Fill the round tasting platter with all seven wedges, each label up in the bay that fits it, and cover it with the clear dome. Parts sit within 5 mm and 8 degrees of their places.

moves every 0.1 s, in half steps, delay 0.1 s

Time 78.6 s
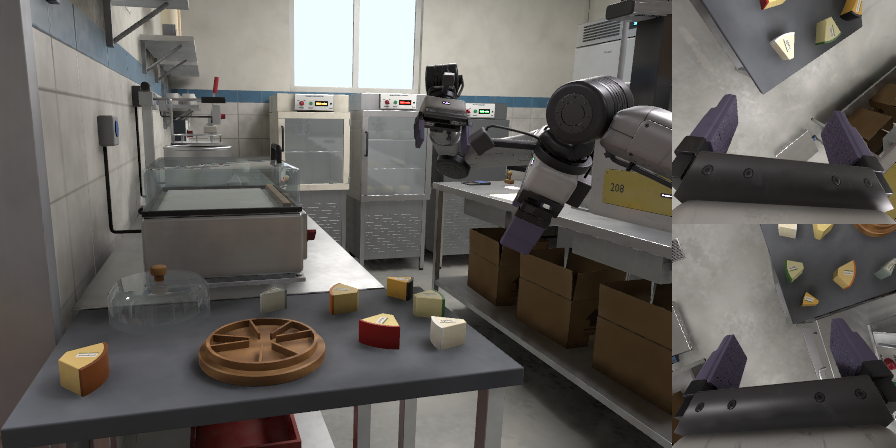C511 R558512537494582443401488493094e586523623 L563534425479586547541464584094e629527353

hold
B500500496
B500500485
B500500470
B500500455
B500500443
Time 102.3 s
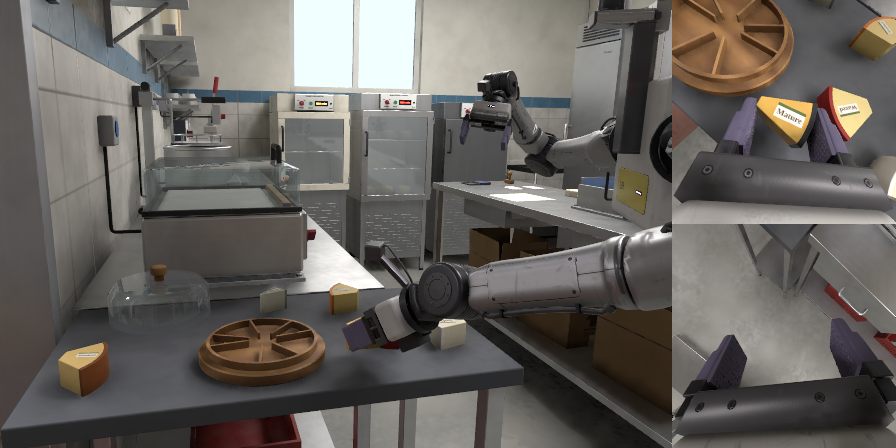C511 R593512584466582454411488543094e660523646 L510578436438555556567500574056e596523360

L498500499
L498502499
L500512500
L501522498
L501528498
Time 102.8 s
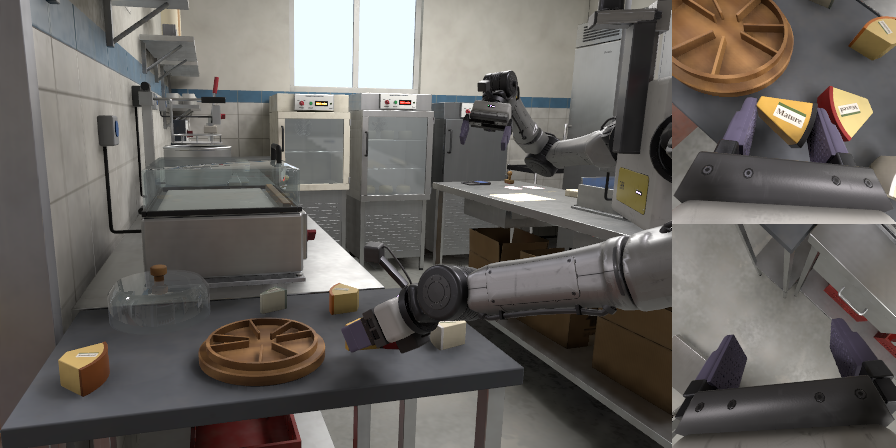C511 R593512584466582454411488543094e660523646 L509579436439555556568500574056e595524360

L500528500498502499500
L499522502
L498516499500500500500
hold
hold
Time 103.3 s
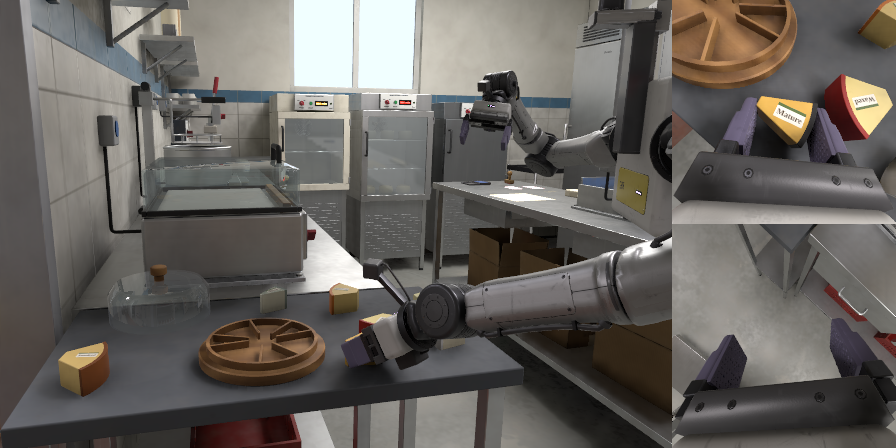C511 R593512584466582454411488543094e660523646 L509585436439556556568500573056e594526361

hold
L500502500500500500513
hold
hold
hold
hold
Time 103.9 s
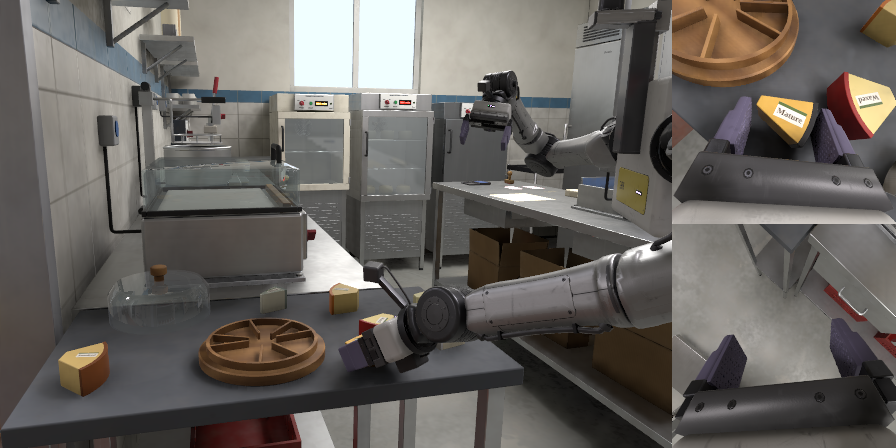C511 R593512584466582454411488543094e660523646 L509586435439555556568500573069e594527361

hold
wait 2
L502488501497502497503
L499472502494504492500
L498448499484510485500
L498430499474518476500
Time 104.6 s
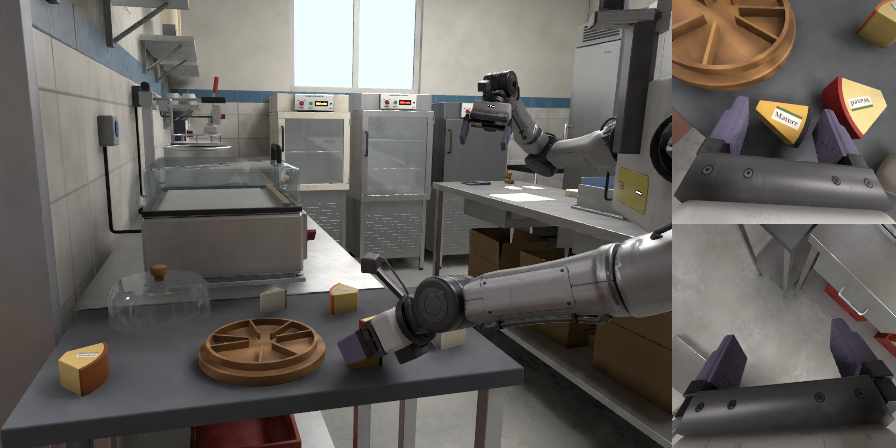C511 R593512584466582454411488543094e660523646 L509582436442560556569500572072e594525361

L500434500464524468500
L501456502456530464500e455484526
L502482501456530466500
L501500498459526471500
L501512498469516478500
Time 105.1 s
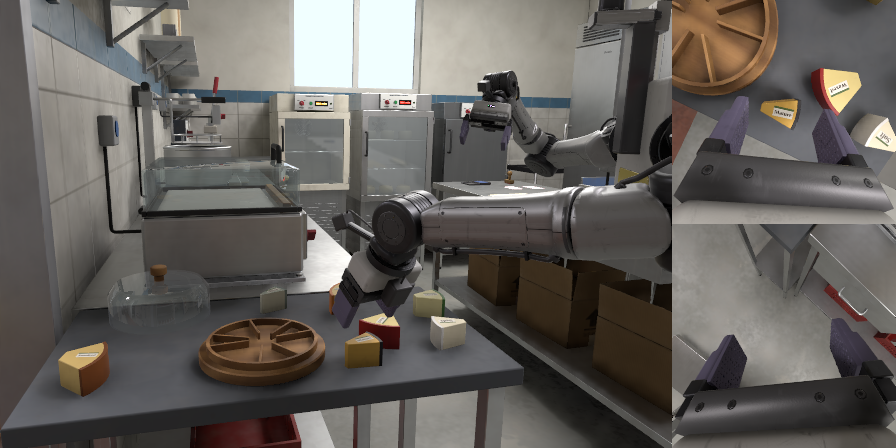C511 R593512584466582454411488543094e660523646 L510570435474588540584501554072e586519365

L501512498483508489500
L501508498493504496500
hold
hold
L498520501
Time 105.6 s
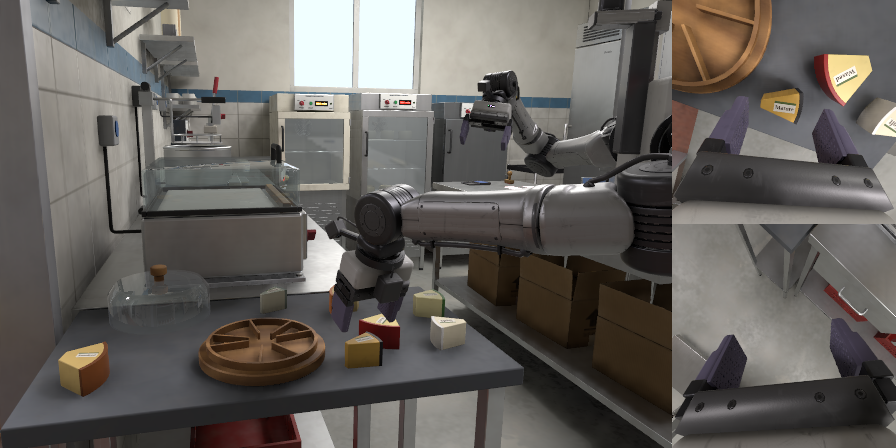C511 R593512584466582454411488543094e660523646 L510573435484594530588500548072e580520370

L498540501500498500500
L498550499
L500548500
L500538500
L500526500
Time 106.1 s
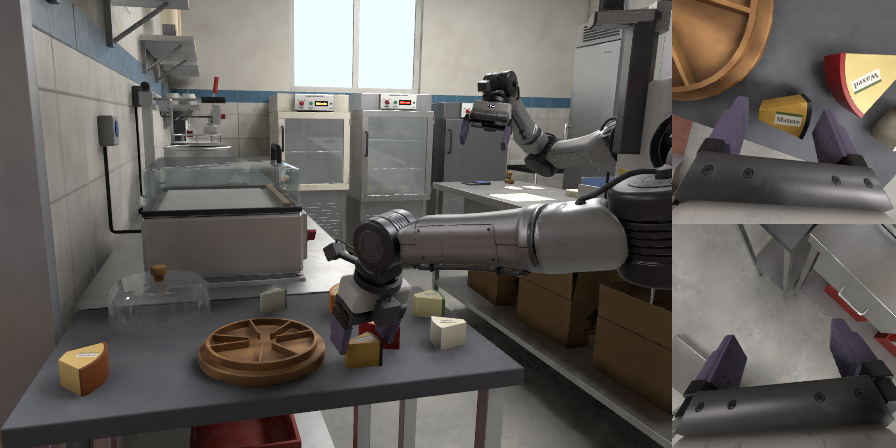C511 R593512584466582454411488543094e660523646 L509583435483594530587500549072e579523371

hold
hold
hold
L500500500500500500479
hold
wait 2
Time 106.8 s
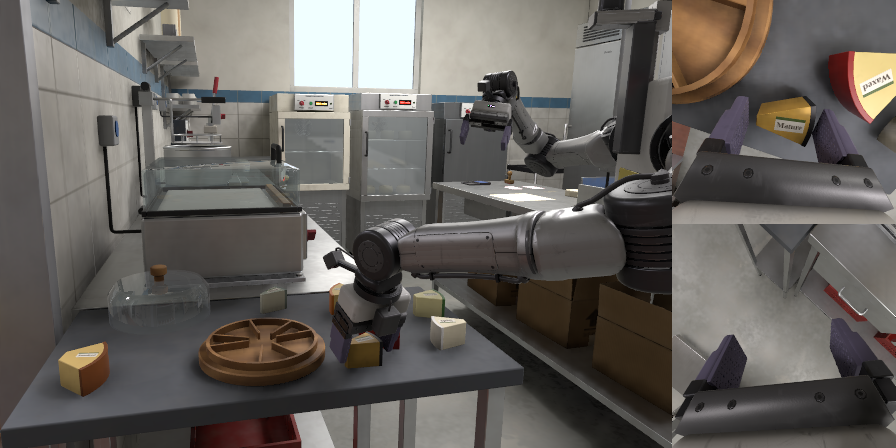C511 R593512584466582454411488543094e660523646 L509585435483594530587500549072e579524371

hold
hold
hold
hold
L495488503
L485470508500496500500
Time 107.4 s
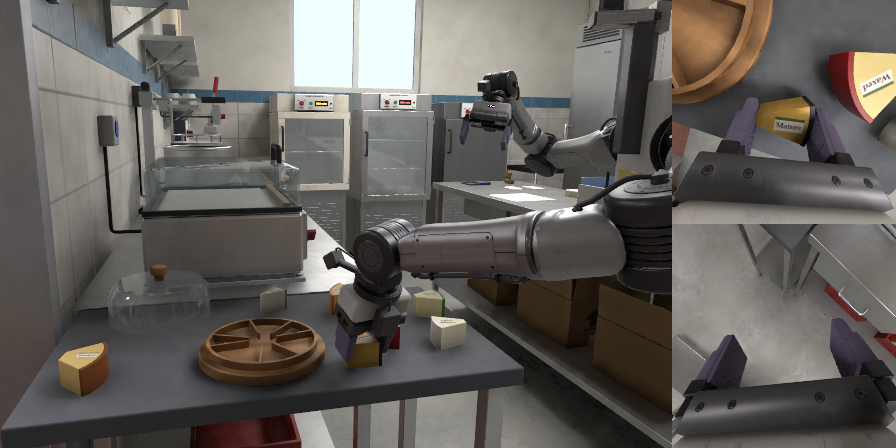C511 R593512584466582454411488543094e660523646 L509585435483594530587500549054e579524371

L459440519500490500500
L435416531500484500500
L414418543500480500500e441480558
L407440547500476500500
L412474545500476500500
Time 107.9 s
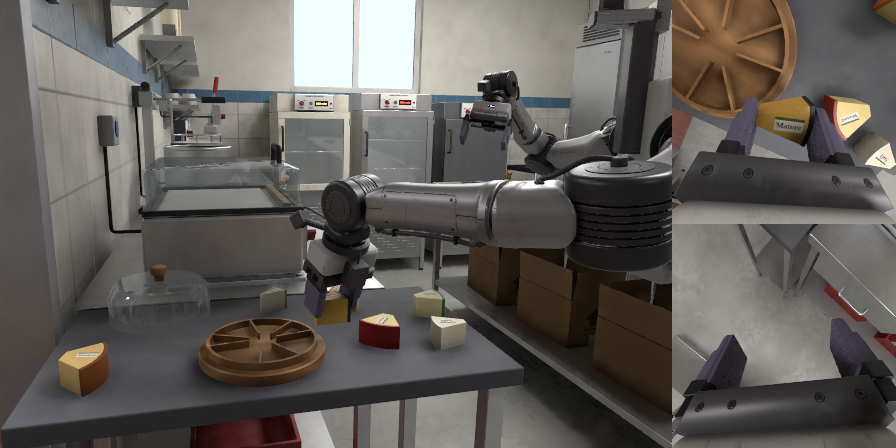C511 R593512584466582454411488543094e660523646 L494568442480594528581500559054e571521379

L424498538500480500500
L449510524499488502500
L473508513499494502500
L491506502
hold
